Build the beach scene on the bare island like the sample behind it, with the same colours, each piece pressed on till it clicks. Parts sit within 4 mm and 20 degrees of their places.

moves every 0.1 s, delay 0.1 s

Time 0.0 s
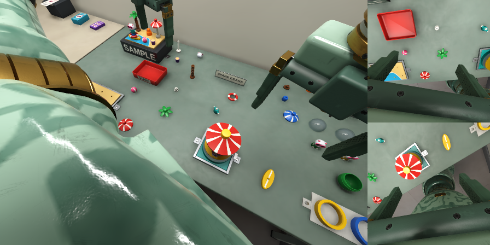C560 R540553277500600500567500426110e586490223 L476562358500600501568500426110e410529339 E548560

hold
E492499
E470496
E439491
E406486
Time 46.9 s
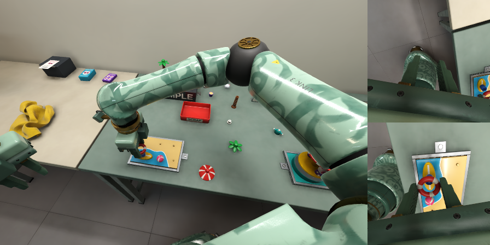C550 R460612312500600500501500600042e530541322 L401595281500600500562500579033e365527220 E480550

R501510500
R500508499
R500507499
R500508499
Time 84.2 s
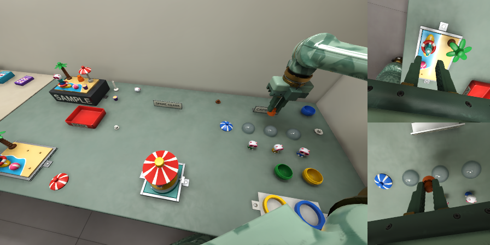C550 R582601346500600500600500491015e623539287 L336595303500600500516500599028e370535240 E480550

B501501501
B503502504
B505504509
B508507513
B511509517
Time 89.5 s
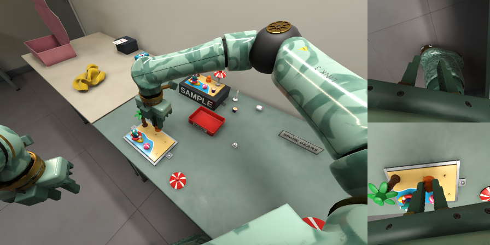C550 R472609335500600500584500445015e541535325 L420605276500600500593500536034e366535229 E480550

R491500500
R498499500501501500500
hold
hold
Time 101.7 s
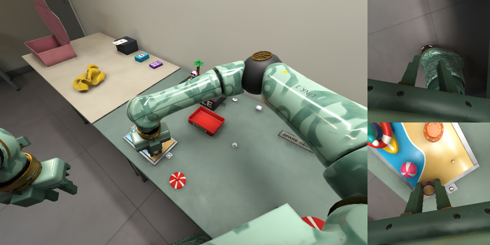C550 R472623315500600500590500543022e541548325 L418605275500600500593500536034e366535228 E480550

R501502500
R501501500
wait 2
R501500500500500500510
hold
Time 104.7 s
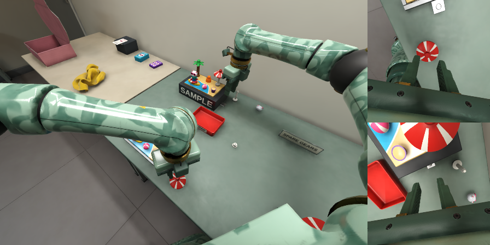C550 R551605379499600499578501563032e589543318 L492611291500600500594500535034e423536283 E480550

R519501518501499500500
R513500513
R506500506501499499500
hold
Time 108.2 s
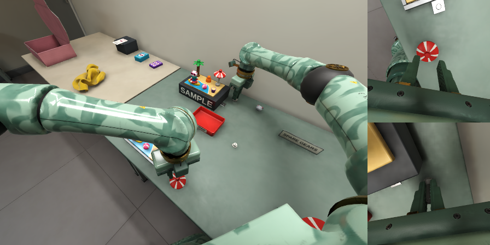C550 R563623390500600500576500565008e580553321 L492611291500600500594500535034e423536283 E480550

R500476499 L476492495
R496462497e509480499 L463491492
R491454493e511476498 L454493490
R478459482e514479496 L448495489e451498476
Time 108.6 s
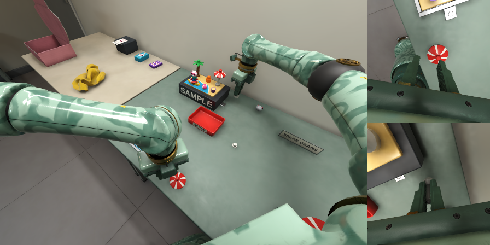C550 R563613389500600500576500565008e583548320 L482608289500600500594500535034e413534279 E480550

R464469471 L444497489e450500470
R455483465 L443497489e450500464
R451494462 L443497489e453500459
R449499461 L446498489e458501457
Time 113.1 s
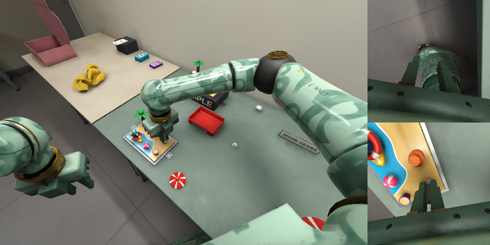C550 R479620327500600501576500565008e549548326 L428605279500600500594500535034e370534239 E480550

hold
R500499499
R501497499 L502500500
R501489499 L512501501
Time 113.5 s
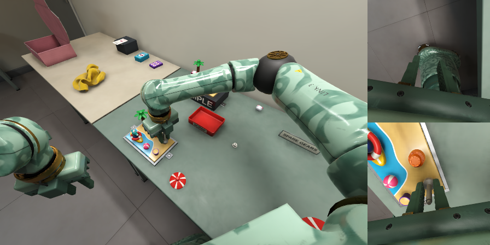C550 R479620327500600500576500565018e549548326 L428605279500600500594500535034e370534239 E480550

R501479500 L524502504
R503467501500502500500 L537502507
R507459502500506500500 L546503509
R523462509500513500500 L552504509
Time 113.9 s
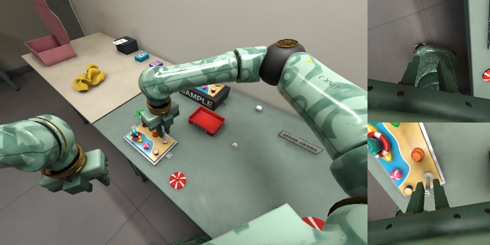C550 R480609328500600500578500563018e551542326 L440606282500600500594501535034e376534249 E480550

R539472517500519500532 L555505510
R550488521499521500500 L557505511
R554501524499522500500 L557504511
R555507524500523499500 L554504510e548506530
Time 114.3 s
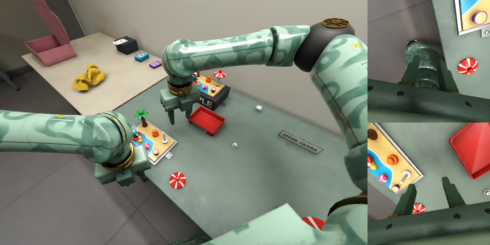C550 R498599335499600500592501539050e566533325 L465609286499600499594501535034e394534269 E480550

R555508524500523499500 L550503509e545508523
R555508524500522500500 L542503507
R555509524500522500500 L535502506
R555509524500522499500 L526502505
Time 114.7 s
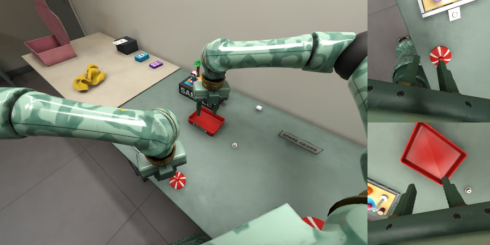C550 R522603346499600500600501505050e586535320 L485611290499600499594501535034e414536280 E480550

R555508524500522499500 L518501504
R555508524500522500500 L509500502
R555508524500522500500
R555508524500522499500
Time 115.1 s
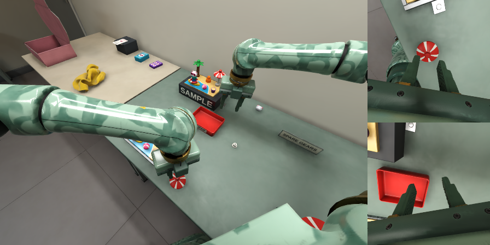C550 R547607357499600500596501471050e600537312 L492611292500600500593500535034e423537283 E480550

R554509524500522499500
R552508523501522500500
R549507522501520500500
R542506519500517500500
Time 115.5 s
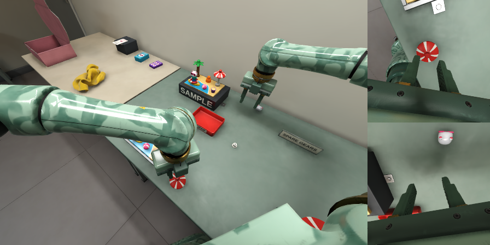C550 R571611367499600500580501441050e606540307 L492611292500600500594500535034e422537283 E480550

R534505515500514499500
R525503511501510499500
R517502508501507500500
R508501504
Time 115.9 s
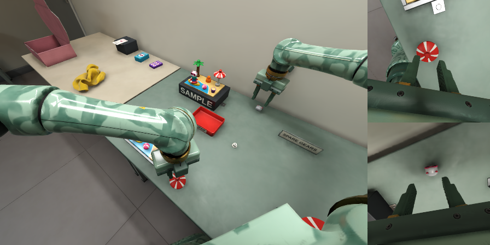C550 R585613373499600500568500426050e607541306 L492611292500600500594500535034e422537283 E480550

R502500501
hold
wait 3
R499499500
hold
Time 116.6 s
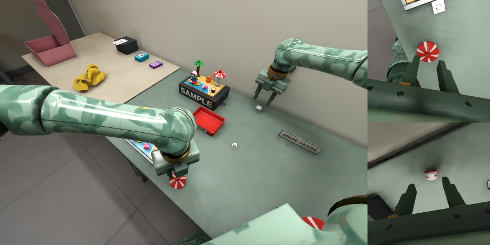C550 R586614373499600500566500425050e607542306 L491611292500600500594500535034e422537283 E480550

hold
R500500499
hold
L500501499500500500494
L500507499
L499514499
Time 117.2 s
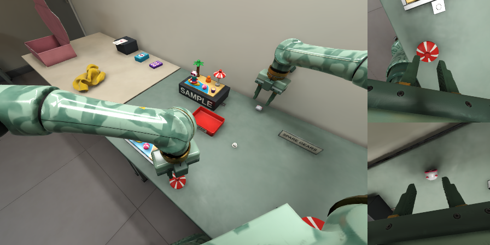C550 R586614373499600500566500425050e607542306 L491611292500600500594500535028e422537283 E480550

L499518498
L499519498
L500516499
L500510500
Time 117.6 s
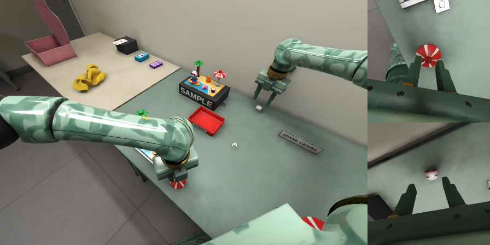C550 R586614373499600500566500425050e607542306 L491619291500600500594500535028e423542283 E480550

L500505499
hold
hold
hold
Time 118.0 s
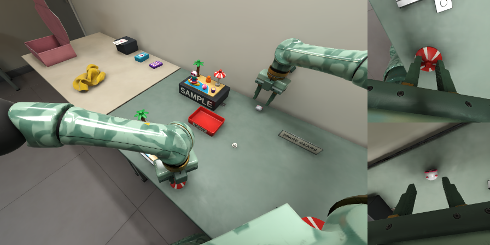C550 R586614373499600500566500425050e607542306 L491622291500600500594500535028e423544283 E480550

L500499500500500500472
hold
hold
hold
hold
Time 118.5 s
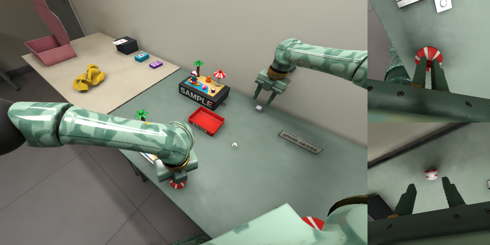C550 R586614373499600500566500425050e607542306 L491622291500600500594500535011e423544283 E480550

hold
R502507499500501500494 L500490500
R505516498 L499478501500501500500e497488500
R505522497500501500500 L498466505500507500500
R503523498 L496460513500514500500
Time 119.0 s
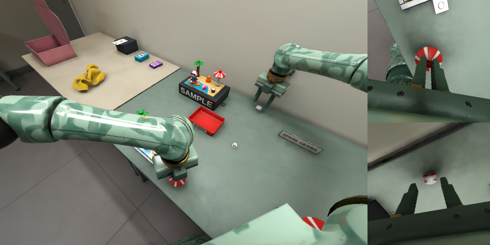C550 R588619373500600500566500424044e607543306 L491615292500600500594500533011e422541283 E480550

R501518499 L491463528500518500500
R500513499 L486470543500520500500
R499507500 L484478549500520500500
L484485549501519500500e501508501
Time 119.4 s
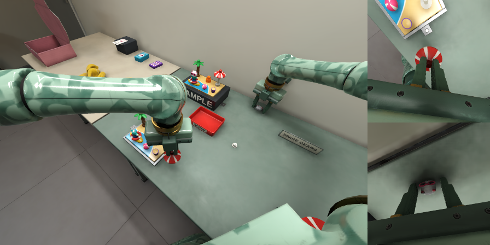C550 R588626372500600500565500424044e606546307 L486600306500600499600500506011e419534282 E480550

L486490543501517500500e504510502
Re499496501 L489492535501514500500e507507502
L492494526501510500500
L495496518501507501500
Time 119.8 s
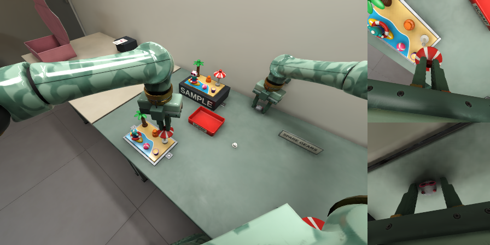C550 R588626373500600500565500424044e605546307 L480595324500600499598500482011e421537282 E480550

L497498509501504501500
hold
hold
hold
R500500499500500500460
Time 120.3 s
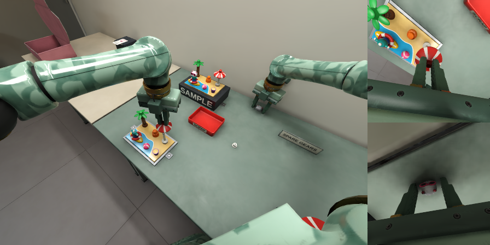C550 R588626373500600500565500424044e605546308 L479595327499600500597501477011e423538283 E480550

R500500499500500500460
R500500500500500500464
hold
hold
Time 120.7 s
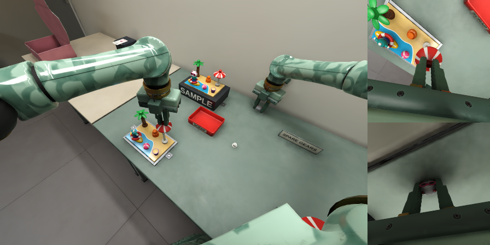C550 R588626373500600500565500424027e605546308 L479595327499600500597501477011e422538283 E480550

hold
L499508499
L497516499
L496517499500500499500
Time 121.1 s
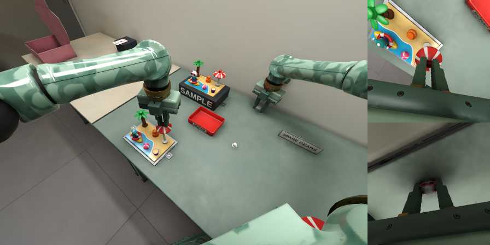C550 R588626373500600500565500424027e605546308 L479597327499600500597501477011e422539283 E480550

L497514499
L499510500
L500506500
L500505499
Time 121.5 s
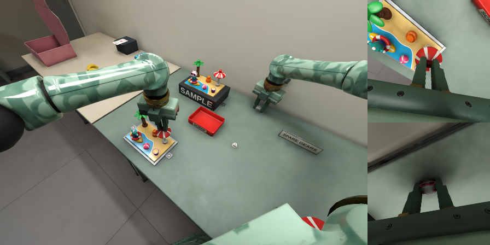C550 R588626373500600500565500424027e605546308 L478603327500600500597500477011e421543282 E480550

L500505499
L500505500
L500505500
hold
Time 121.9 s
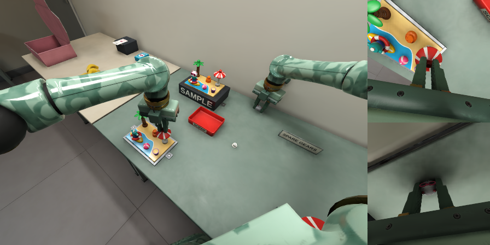C550 R588627373500600500565500424027e605546308 L478605327500600500597500477011e421544283 E480550

hold
L500503500
L500501500
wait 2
R500490500 L500500500500500500510
R500479500500499500500
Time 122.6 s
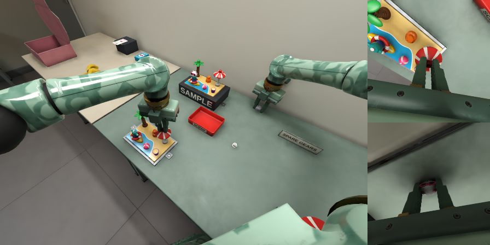C550 R588626373500600500565500424027e605546308 L478604327500600500597500477016e421544282 E480550

R500469499500492500500 L500499499
R498463498500484500500 L500497499
R489457495500475499500 L497489498
R477456492500468499500 L492482497
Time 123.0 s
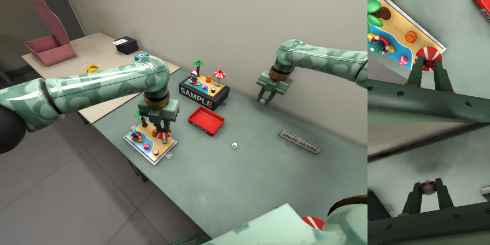C550 R587612372500600500577500437027e608542305 L478604327500600500597500477021e421544282 E480550

R462467488500466499500 L477483491
R450481484500466500500 L461488485500500500540
R445492483500465500500 L450494482500500500540
R444498482499465500500 L445496480500500500540
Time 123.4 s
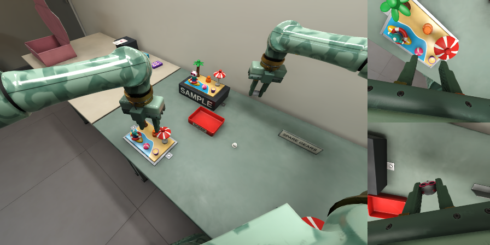C550 R569600367500600501599500484027e608538305 L465597323500600500597500477057e411539279 E480550

R444500482499466500500e481498516 L443497478499500500540
R443499482500465500500e478496517 L442498478499500500529
R444499482500465500500 L442499478
R444500482500466501500 L443499478
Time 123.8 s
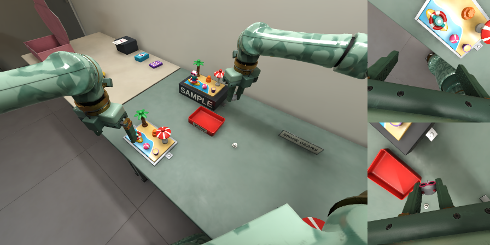C550 R544599359501600500593499537027e600537312 L440596313500600501597500477110e389538265 E480550

R445500482500466501500 L443499478
R445500482500466500500 L443499479
R445499482500466500500 L445499479
R445499482500466500500 L448499480
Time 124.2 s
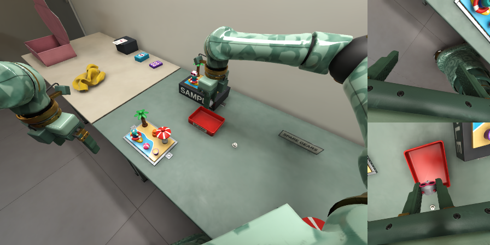C550 R519599352501600500561500579027e586537320 L415595304500600500597500477110e374539247 E480550

R445500482500466501500 L456498483
R444500483501466501500 L464498487
R445500483501466501500 L473499490
R445499483500466500500 L482500493
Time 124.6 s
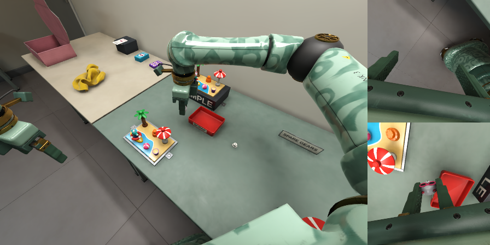C550 R494599345500600500512500599027e566540326 L397595297500600500597500477110e367540232 E480550

R445499483500466500500 L491500496
R445499483501466501500
R448500483501467501500
R450501484501469501500
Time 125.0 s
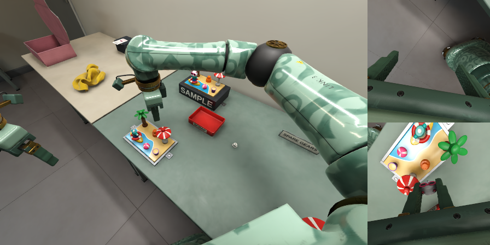C550 R470599337501600500460501592027e543543326 L393595296500600500597500477110e366540229 E480550

R457502487501473501500 L500499500
R465503490501478501500
R476506493500484501500
R486507496500489501500
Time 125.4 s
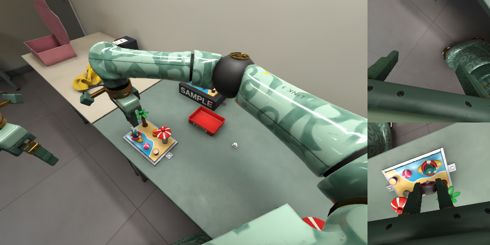C550 R452601332500600500428501570027e524546320 L393595296500600500597500477110e366540229 E480550

R494505499501495500500
R499501499501499500500
R501499500
hold
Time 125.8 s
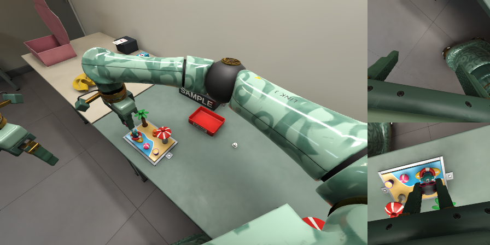C550 R449603331500600500423500564027e520548318 L393595296500600500597500477110e366540229 E480550

hold
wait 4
R501500500
hold
hold
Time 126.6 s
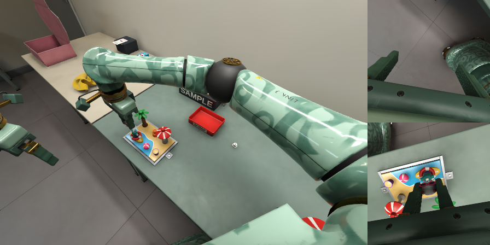C550 R449603331500600500424500564027e520548318 L393595296500600500597500477110e366540229 E480550

hold
R502508499
R504516499
R504518500
R502515500
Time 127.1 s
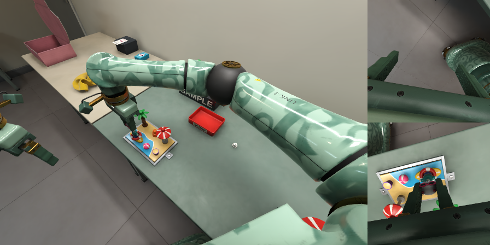C550 R450606331500600500424500565027e521551318 L393595296500600500597500477110e366540229 E480550

R501510499
R501506499
R500504499
R500504500
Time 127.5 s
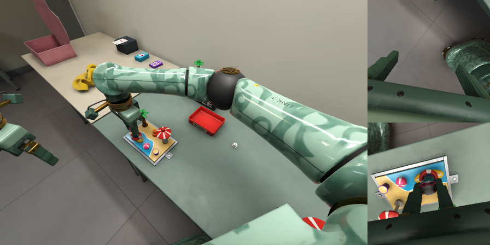C550 R451611331500600500424500564027e521554318 L393595296500600500597500477110e366540229 E480550

R500505500
R500505500
hold
R500504500500500501500
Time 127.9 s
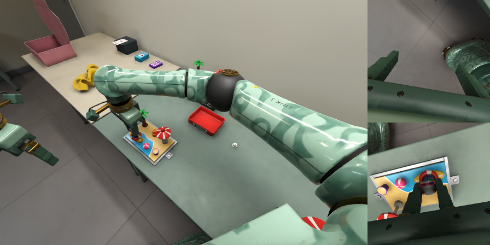C550 R451613331500600500423500564027e521555318 L393595296500600500597500477110e366540229 E480550

R500502500
R500501500
R500500500
hold
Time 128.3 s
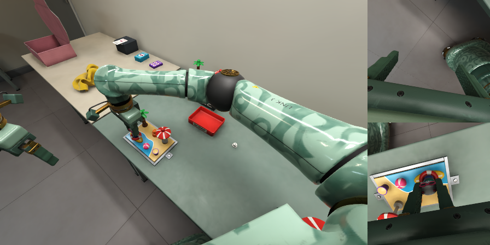C550 R451613331500600500423500564027e521554318 L393595296500600500597500477110e366540229 E480550

hold
R500499500500500500510
hold
hold
R500497499
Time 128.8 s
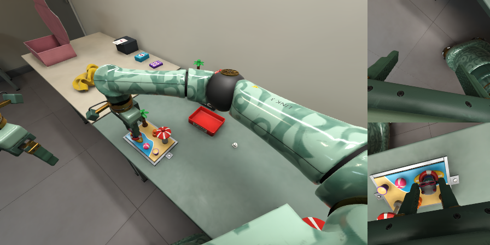C550 R451613331500600500423500564037e521554317 L393595296500600500597500477110e366540229 E480550

R501489499
R503480501
R514473505
R527470509500500500540
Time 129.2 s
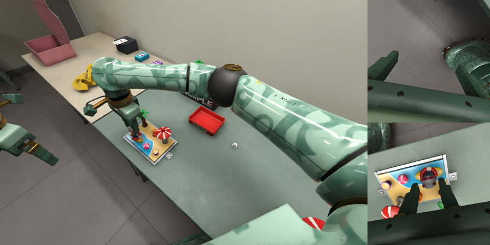C550 R452607332500600500423500564037e522552318 L393595296500600500597500477110e366540229 E480550

R539471514500500500540
R546474517500500500540
R550476518499500500540
R551477519499500499533
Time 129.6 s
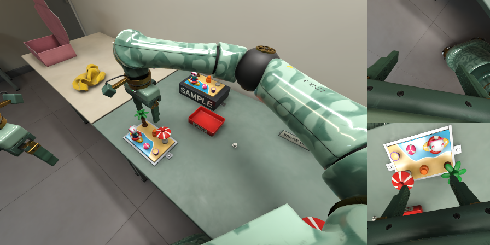C550 R469594338499600500424499564078e538545324 L393595296500600500597500477110e366540229 E480550

R549479518
R546480516
R539482514
R532485512
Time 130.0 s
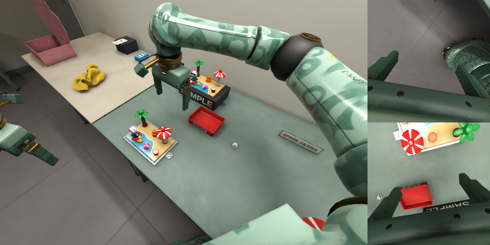C550 R490585346500600500424500565110e557540326 L393595296500600500597500477110e366540229 E480550

R524489509
R517492505
R509496502
hold
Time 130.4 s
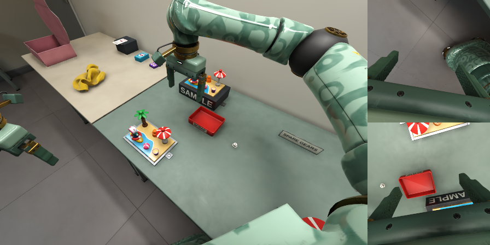C550 R499581349500600499424500564110e566537326 L393595296500600500597500477110e366540229 E480550

hold
hold
hold
hold
